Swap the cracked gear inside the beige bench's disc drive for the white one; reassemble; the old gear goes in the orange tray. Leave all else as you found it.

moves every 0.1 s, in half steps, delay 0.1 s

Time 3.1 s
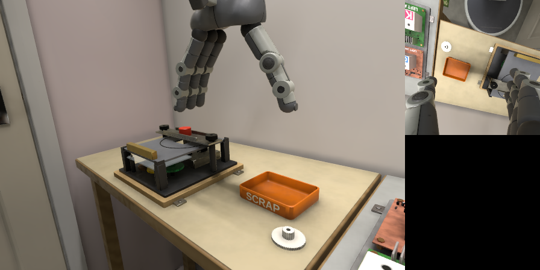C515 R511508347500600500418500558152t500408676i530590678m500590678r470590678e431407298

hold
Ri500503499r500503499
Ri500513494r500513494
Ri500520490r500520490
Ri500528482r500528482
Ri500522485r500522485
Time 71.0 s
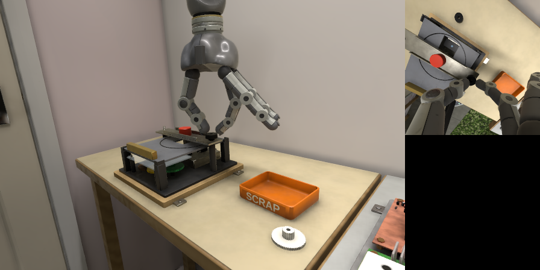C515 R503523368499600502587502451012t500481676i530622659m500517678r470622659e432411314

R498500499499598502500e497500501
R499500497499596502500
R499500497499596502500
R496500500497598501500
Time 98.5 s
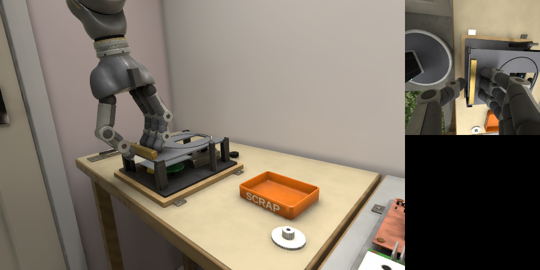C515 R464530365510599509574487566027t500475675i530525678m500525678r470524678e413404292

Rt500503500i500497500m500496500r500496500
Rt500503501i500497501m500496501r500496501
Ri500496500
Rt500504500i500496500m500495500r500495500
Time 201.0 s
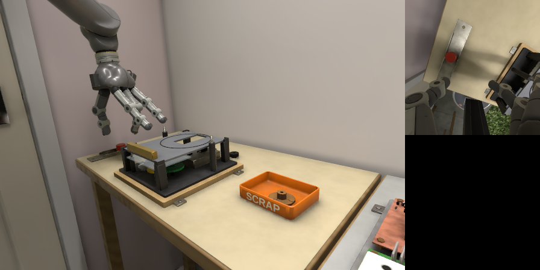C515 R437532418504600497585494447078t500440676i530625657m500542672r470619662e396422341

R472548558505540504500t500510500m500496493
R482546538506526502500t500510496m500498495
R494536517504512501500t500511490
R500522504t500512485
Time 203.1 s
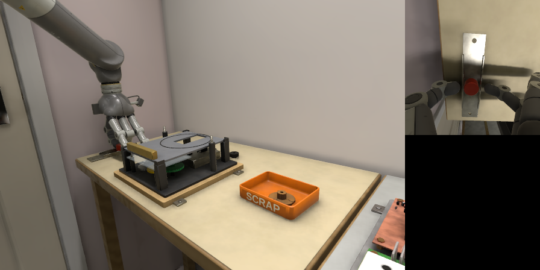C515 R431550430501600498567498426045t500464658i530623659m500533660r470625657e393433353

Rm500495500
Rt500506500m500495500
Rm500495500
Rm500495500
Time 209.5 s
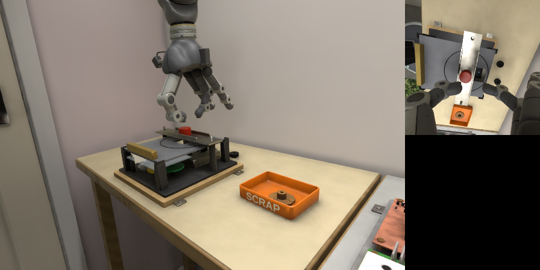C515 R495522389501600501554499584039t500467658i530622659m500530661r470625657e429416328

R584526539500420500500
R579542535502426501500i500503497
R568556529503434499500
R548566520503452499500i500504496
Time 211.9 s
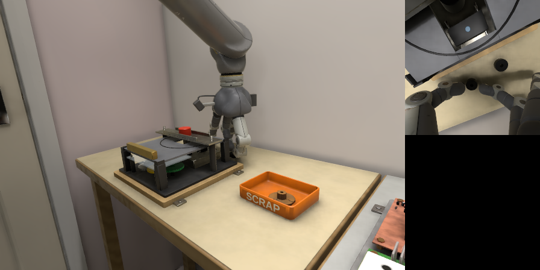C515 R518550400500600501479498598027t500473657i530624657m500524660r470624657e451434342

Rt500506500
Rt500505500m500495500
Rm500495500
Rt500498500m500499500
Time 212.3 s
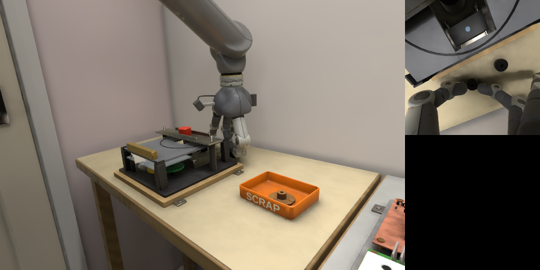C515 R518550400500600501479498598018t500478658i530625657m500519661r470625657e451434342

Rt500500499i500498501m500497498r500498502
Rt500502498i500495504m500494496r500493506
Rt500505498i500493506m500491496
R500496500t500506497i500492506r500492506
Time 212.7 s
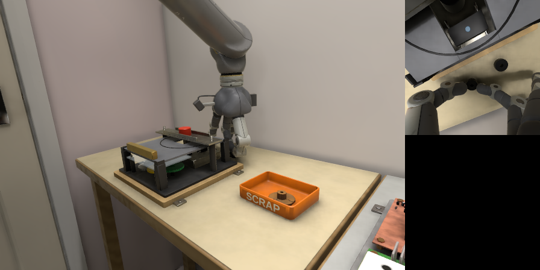C515 R518550400500600501479498598017t500477658i530621659m500518660r470621660e451434342

R500488500498500499500i500492506r500492506
R500472500i500492506r500492506
R497454497498502499500i500492505m500492496r500492505
R494430487498510499500i500492505r500492505e473474486
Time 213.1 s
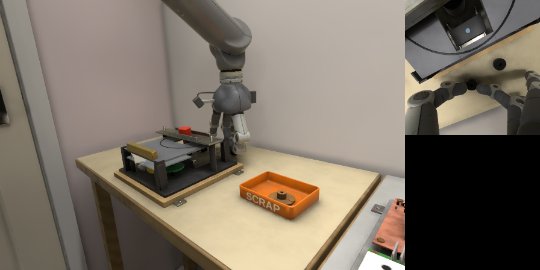C515 R518545400500600501479499598017t500477658i530612667m500518660r470612667e450432341

R489414477500522500500i500492505r500492505e466462477
R480418461500540500500i500492505r500492505
R472434443499556502500i500492505r500492505
R463456427499572502500i500493504r500494503
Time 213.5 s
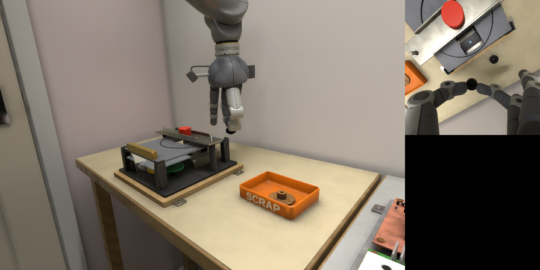C515 R514528393501600501503499600017t500477658i530603673m500518660r470603673e441422333

R457474414497584501500
R457486414497582501500
R463494422499574502500r500497501
R475504446499552502500
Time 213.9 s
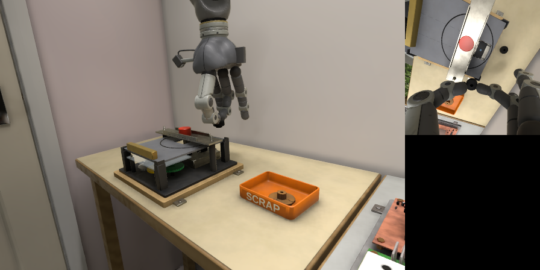C515 R505523375500600501560499580017t500477658i530598676m500518660r470598675e430413322

R487510472497528501500
R495508492497512501500
hold
R501500498
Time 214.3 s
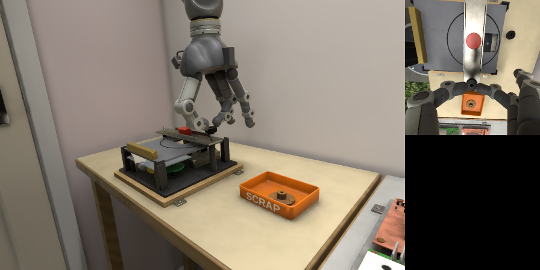C515 R502524369500600500575500566017t500477658i530597676m500518660r470595676e428412320

hold
hold
R500506500
R501512498
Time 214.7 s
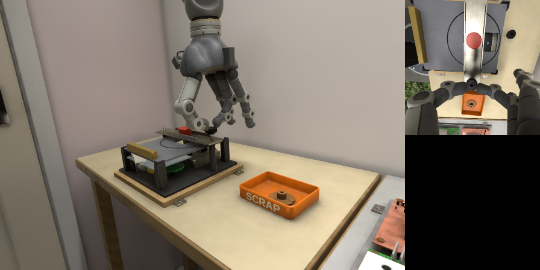C515 R502525369500600500574500567017t500477658i530597676m500518660r470595676e428412320

R501514498
R500512500
R500508500
hold
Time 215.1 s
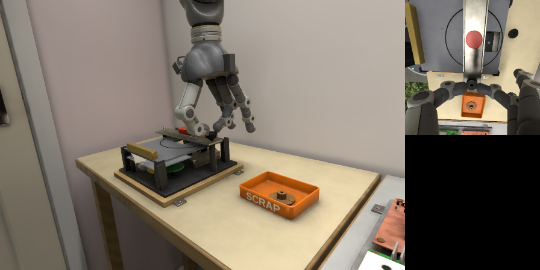C515 R503527369500600500574500567017t500478658i530597676m500518661r470595676e429413321

hold
Rt500503499m500496498
Rt500500501m500499500
Rt500498500m500502500
Rt500497500m500503500
Rt500495500m500505500
Ri500512493m500506500r500513493
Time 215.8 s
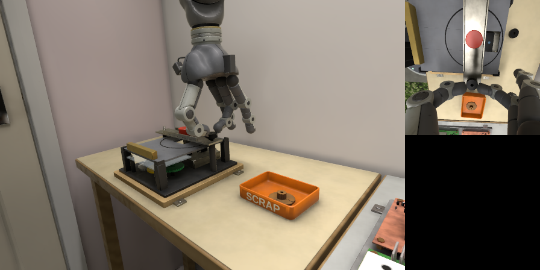C515 R503527369500600500574500567022t500475658i530597676m500521661r470595676e429413321

Ri500517490r500517491
R500500500i500516490r500520488
Ri500515489r500516489
Ri500512491r500513490
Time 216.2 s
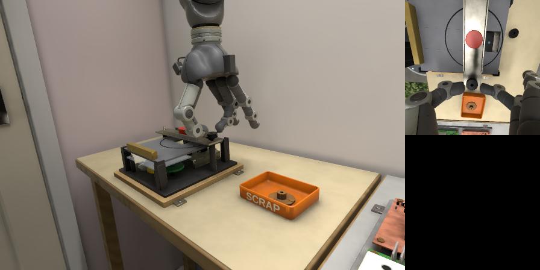C515 R503527369500600500574500567029t500473658i530615665m500525661r470615665e429413321

R500494500i500509492r500509493
R500482500i500505495
R499476508501492498500r500502498
R499476525500478500500i500502499
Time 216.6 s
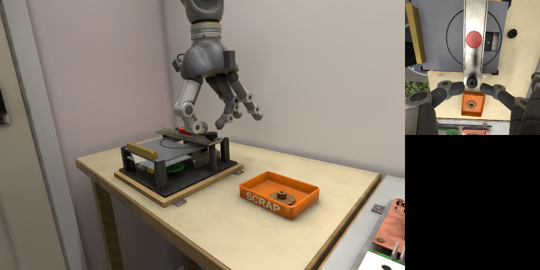C515 R503524369500600500573500569029t500472658i530623658m500525661r470624658e428412320

R501488549500456500500
R501504573500432500500r500503497
R501516590500416500500
R501526596503412499500
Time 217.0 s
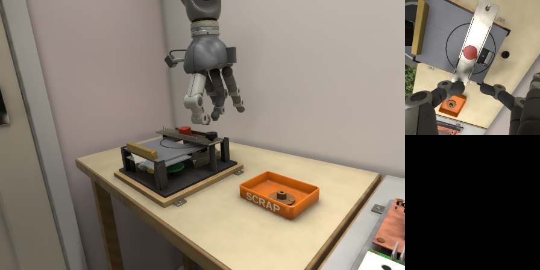C515 R503524384500600500532500595030t500472658i530624657m500525661r470622660e433416327

R501536596503412499500
R502542592503414499500e533544555
R502550582502422501500
R501558566502438501500
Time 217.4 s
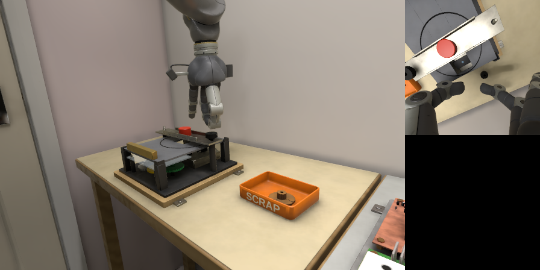C515 R503533405499600500468499595030t500472658i530624658m500525661r470622660e441426339

R503556544503458499500
R502542522503480499500
R500524506503494499500
hold
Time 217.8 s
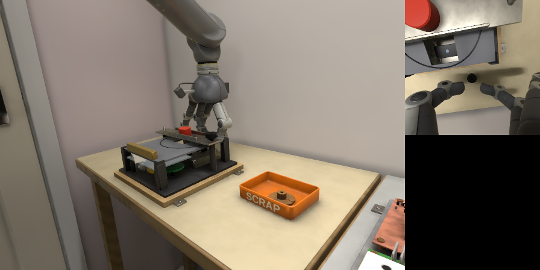C515 R503543411499600501449499586030t500472658i530624658m500525661r470622660e445432343

hold
hold
R500510500
R500518500
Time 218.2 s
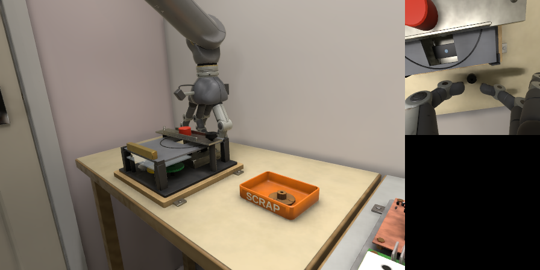C515 R503543411499600501450498586030t500472658i530624658m500525661r470622660e445432343

R500524500
R500524500
R500522500
R500516500
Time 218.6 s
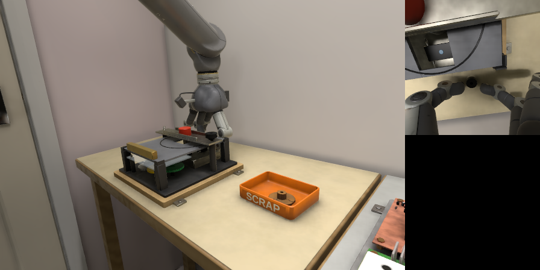C515 R503549411499600501450499586030t500472658i530624658m500525661r470622660e446433345

R500508500
hold
hold
Rt500505500m500495500r500503497
Rm500494500
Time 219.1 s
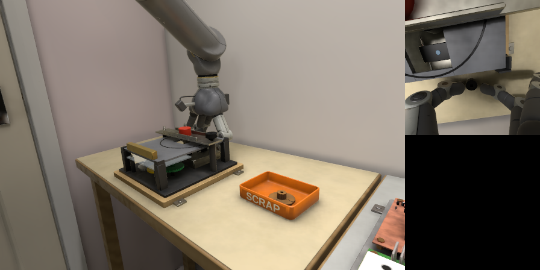C515 R503550411499600501450498586028t500473658i530624658m500525661r470622660e446434345

hold
Rt500504499m500494499r500503497
Rt500503500m500494500
Rt500503500m500494500
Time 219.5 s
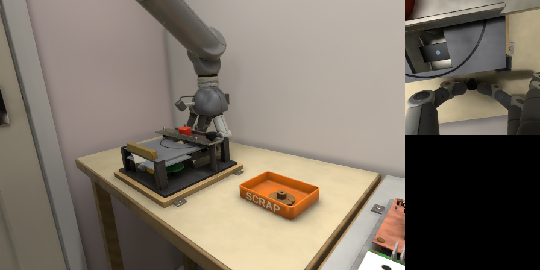C515 R503550411499600501450498586017t500477658i530624658m500518661r470621660e446434345

Rt500499499m500498499
Rt500501498i500499501m500495497r500502498
Rt500503497i500494505m500493495r500497502
Rt500504497i500490508r500494505
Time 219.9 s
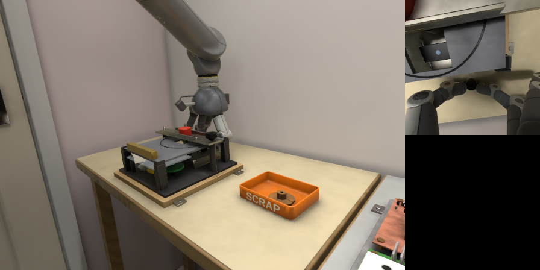C515 R503550411499600501450498586017t500476658i530623659m500517660r470619662e446434345

Rt500506497m500492496r500493505
R500496500i500492506r500495504
R500488500498500499500i500492505r500496503
R500472500498502499500i500492505r500494504
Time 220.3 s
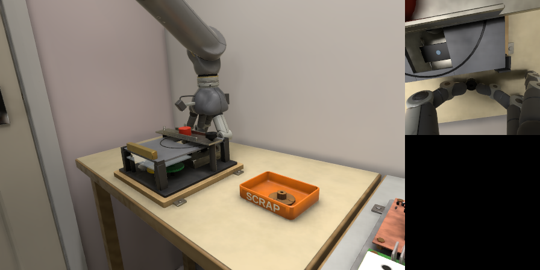C515 R503549411500600501450499586017t500476658i530612667m500517660r470611668e446433345

R494456498498506499500i500492505r500497502
R481434493498522499500i500492505
R465420491500542500500i500492505r500499501
R448424485500566500500
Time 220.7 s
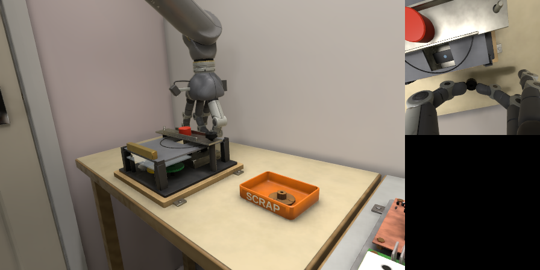C515 R499535410500600501466500594017t500476658i530602673m500517660r470608670e440427341

R433438479499584502500
R427456479497590501500r500501500
R429468480497590501500e436470476
R430480481500588500500
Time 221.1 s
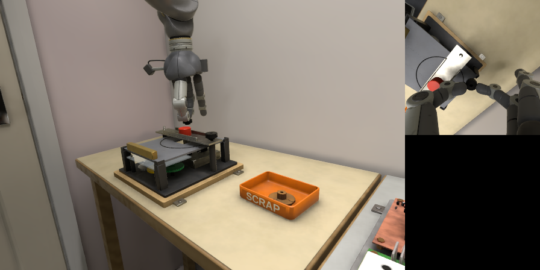C515 R484524406500600500532500595017t500476658i530599675m500517660r470607671e426419334

R433486479500586500500
R451496484499564502500
R471508491499538502500
R488510498497518501500
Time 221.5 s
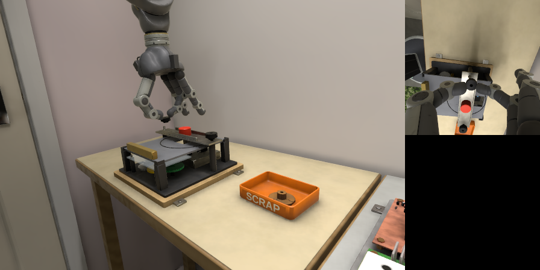C515 R473524402500600501573499568017t500476658i530599675m500517660r470607671e418415330

R496504499
hold
R500500500
hold
R500504500
R502510501
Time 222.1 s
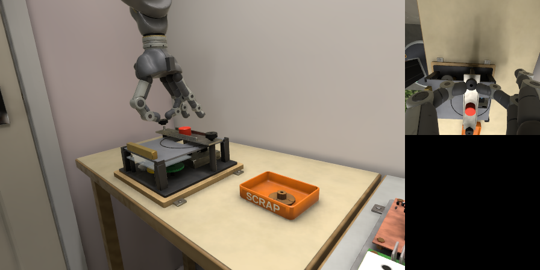C515 R472524402500600500574500567017t500476658i530599675m500517660r470607671e418415330

R501514503
R499514502
R500510500
hold
